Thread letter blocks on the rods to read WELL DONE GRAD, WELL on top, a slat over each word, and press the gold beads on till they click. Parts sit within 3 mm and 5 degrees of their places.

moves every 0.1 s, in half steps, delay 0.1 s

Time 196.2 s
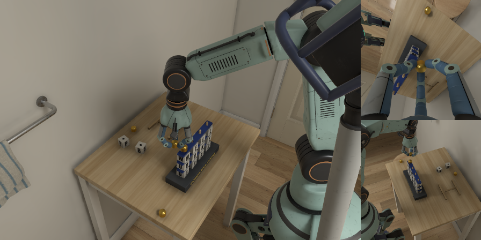C540 R501663418499600500416499554020t500482646i516509646m485509647e581570409

R560510561
R543524543
R524524528
R512516514
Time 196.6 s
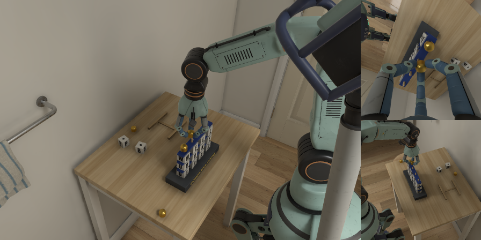C540 R513665430499600500416500554020t500482646i516509646m485509647e590568408

R505508506
hold
hold
hold
R498504499
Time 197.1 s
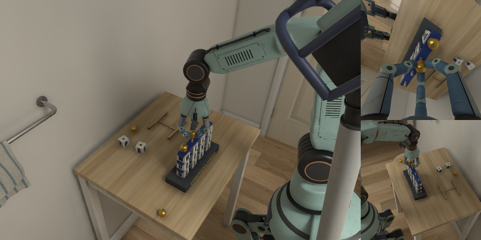C540 R514667431500600500416500554020t500482646i516509646m485509647e590568408

R498508499500500497500
R500510500
R499510502
R499510502
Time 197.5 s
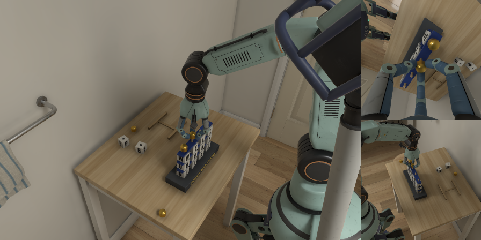C540 R514668431501600500416501554020t500482646i516509646m485509647e589568409

R500512500
R500510500
R500510500
R500510500
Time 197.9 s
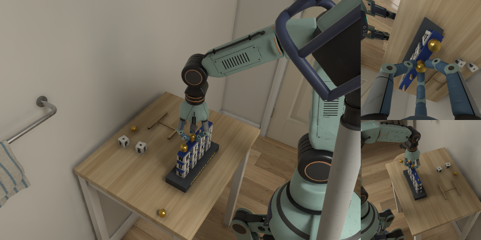C540 R514671431501600500416501554020t500482646i516509646m485509647e587568409

R498508499
R498506499
R500504500t500503499i497498499m504498498
Rt500501500i499500500m501500500
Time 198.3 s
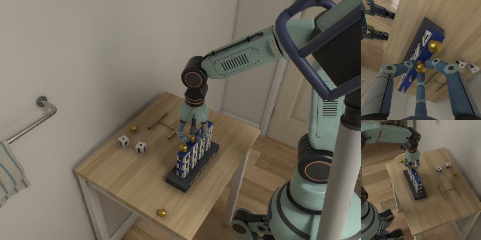C540 R514672431501600500416501554020t500482646i516509646m485508647e587569409

Rt500498500i501501500m499501500
Rt500496500i503502500m497502500
Rt500496500i504502500m497502500
hold
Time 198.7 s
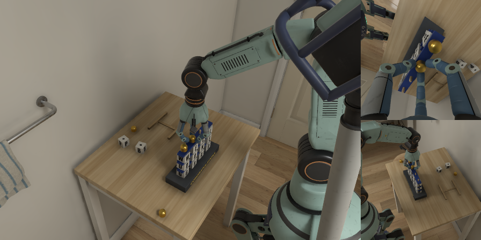C540 R513672431501600500416501554025t500479647i518510646m483510647e587569409

R500502500m497502500
Rt500499500
R500500500
hold
hold
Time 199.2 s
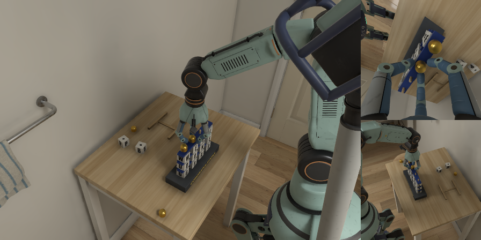C540 R513672431501600500416501554031t500477647i520512647m480512647e586569409

R500488500
R498476499t500497500i503502500m497501500
R495464489
R489458477m498501500
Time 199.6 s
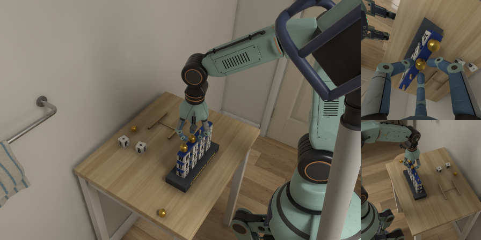C540 R513669430501600500416501554034t500475647i521512647m479512647e588568409

R476462451
R464472427
R456490411
R457510410
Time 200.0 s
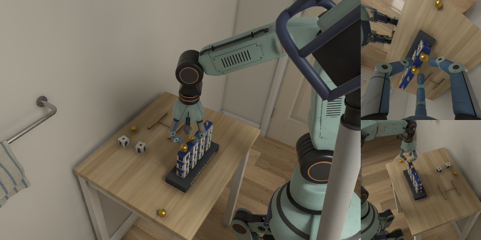C540 R507662418501600501416501554037t500474647i523513647m477513647e588568409

R459536416
R462558426
R467578437
R473588446
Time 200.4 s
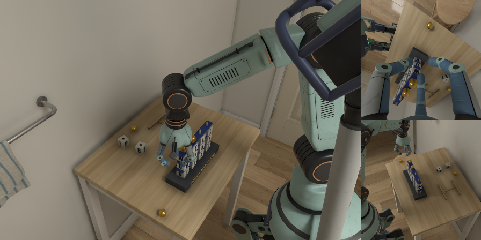C540 R499671401501600501416501554037t500474647i523513647m477513647e578571408

R477592454
R479594458
R480594459499500502500
R479588460
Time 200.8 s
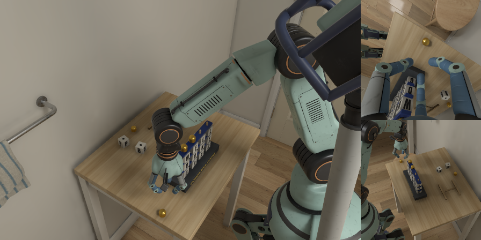C540 R494690391502600500416501554037t500474647i523513647m477513647e564576405

R485572467
R488554476
R493532485
R496518492499500502500
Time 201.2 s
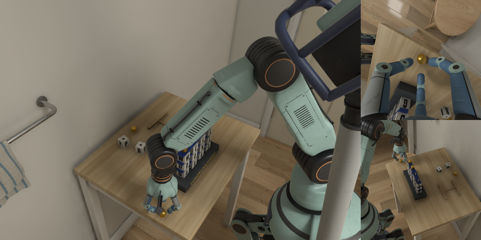C540 R491704385501600500416501554037t500474647i523513647m477513647e553583401

hold
R500502500
hold
hold
R502510501
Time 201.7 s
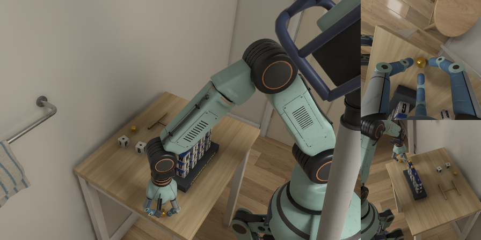C540 R490706384501600500416500554037t500474647i523513647m477513647e551584401

R500520503t500504500i496498500m504498500
R499522502t500504498i496497498m505497498
R500518500t500504500i496498500m503498500
R500512500t500503499i497498499m504498499
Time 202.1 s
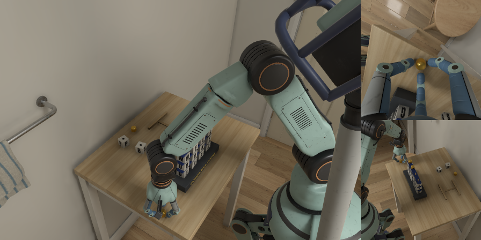C540 R491709384501600500416501554033t500476647i522513647m479512647e549585400

Rt500500501i499500501m500500501
Rt500502499i497498499m504498499
Rt500504501i497498501m503498501
Rm504498500
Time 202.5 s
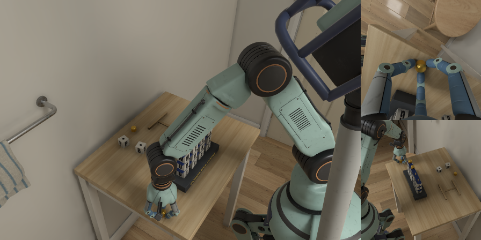C540 R491711384501600500416501554026t500478646i518511646m482510646e549586400

Rt500504501i497498501
Rt500501498i497498498m503498498
Rt500503497i494497496m505497497
hold
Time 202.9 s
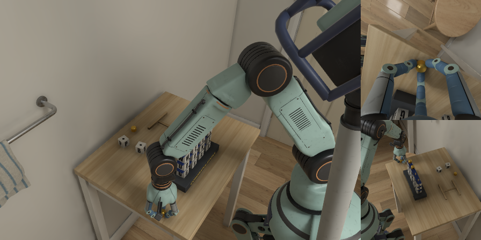C540 R491711384500600500416501554021t500481647i517510647m485509647e549586400

Ri496498498
Rt500503499
hold
R500498500
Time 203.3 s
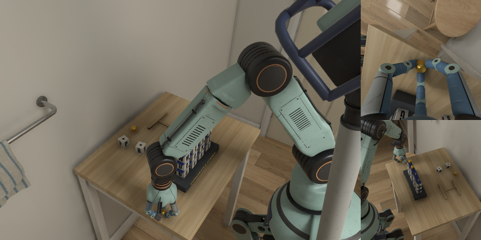C540 R491711384500600500416501554020t500481646i516509646m485508646e549586400

R500488500
R502476501t500502499i497498499m502499499
R506454509
R510434520
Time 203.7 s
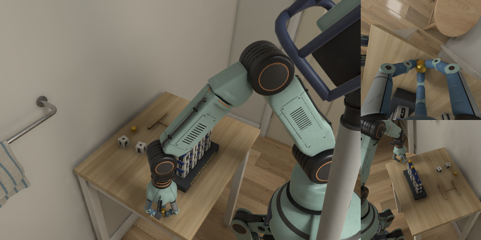C540 R491708384500600500416500554021t500481646i516509646m485508646e550584401

R518420533
R524414542
R526412549m503498498
R527412552t500503499i496498498m504498498
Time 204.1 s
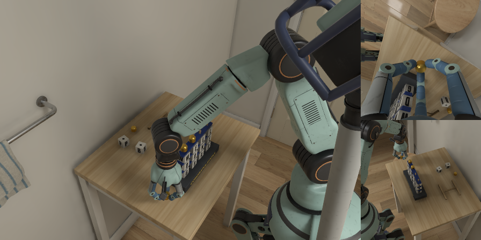C540 R494692391500600500416500554021t500481646i516509646m485509646e562577404

R529414553
R529412553i495497498
R529414553
R529418558
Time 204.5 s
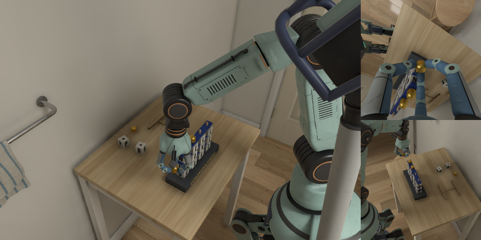C540 R500673402500600499416500554021t500481646i516509646m485508646e578571408

R535430567
R541448577
R544476586
R546504590503500500500
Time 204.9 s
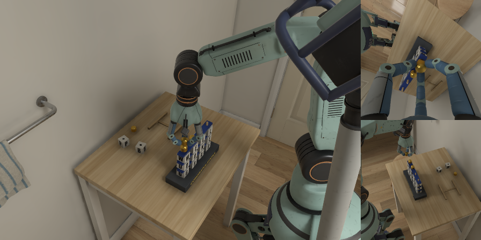C540 R506659414500600499416500554020t500481646i516509646m485508646e590568408

R544526586
R540540578
R533540563
R523532546
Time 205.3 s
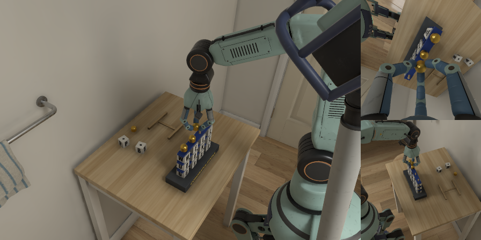C540 R517662435500600500416500554020t500481646i516509646m485508646e593567407

R513522529
R508512516
hold
R502502501
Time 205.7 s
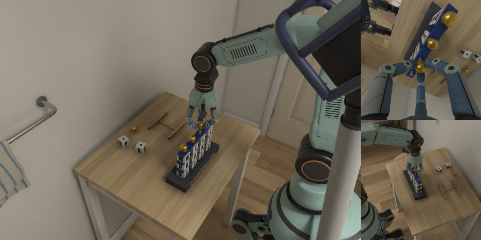C540 R521666442500600500416500554020t500481646i516509646m485508646e592567407

hold
hold
Rm503498499
R500504500
R500510500
